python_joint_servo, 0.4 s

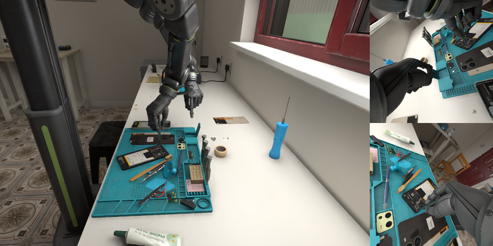R joints 61 31 -127 88 -95 68 35, 281 -223 830, 2 2 -100, -88 -48 -3, 2, tips 12 32 104, 20 47 105, 5 47 105, -8 35 51, -18 34 46. L joints 58 -2 -120 53 114 -18 -45, 421 -119 842, -6 0 -100, -13 99 1, 0, tips 28 -65 79, 24 -89 104, 5 -33 54, -8 -32 49, -18 -31 46. Torso joints 924. Base. Camera 189 -866 1180, 25 86 -45, 96 -26 2
right.servo_j([1.072, 0.533, -2.219, 1.531, -1.650, 1.189, 0.612])
right.gripper.move(0.002)
right.move_thumb(0.012, 0.032, 0.104)
right.move_index(0.020, 0.047, 0.105)
right.move_middle(0.005, 0.047, 0.105)
right.move_ring(-0.008, 0.035, 0.051)
right.move_little(-0.018, 0.034, 0.046)
left.servo_j([1.020, -0.042, -2.100, 0.923, 1.986, -0.317, -0.782])
left.gripper.move(0.000)
left.move_thumb(0.028, -0.065, 0.079)
left.move_index(0.024, -0.089, 0.104)
left.move_middle(0.005, -0.033, 0.054)
left.move_ring(-0.008, -0.032, 0.049)
left.move_little(-0.018, -0.031, 0.046)
torso.move(0.924)
base.move(0.000, 0.000, 0.000)

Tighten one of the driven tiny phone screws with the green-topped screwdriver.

right.servo_j([1.061, 0.524, -2.217, 1.508, -1.649, 1.185, 0.603])
right.gripper.move(0.000)
right.move_thumb(0.013, 0.036, 0.103)
right.move_index(0.019, 0.044, 0.104)
right.move_middle(0.005, 0.045, 0.104)
left.move_index(0.024, -0.092, 0.102)
